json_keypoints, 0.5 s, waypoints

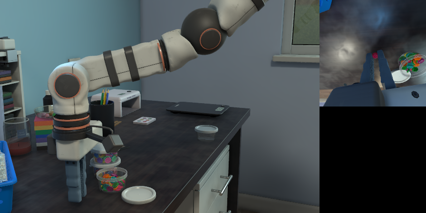R 476 -300 774, 0 0 -100, -57 -82 0, 13. Camera 592 328 1074, -41 -89 -21, -91 42 0
{"arm": {"points": [475.6, -300.4, 893.6, 484.9, -287.0, 773.6, 466.3, -313.6, 773.6]}}

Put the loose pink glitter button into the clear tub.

{"arm": {"points": [414.3, -317.5, 933.4, 428.7, -317.7, 813.8, 415.5, -332.7, 813.9]}}
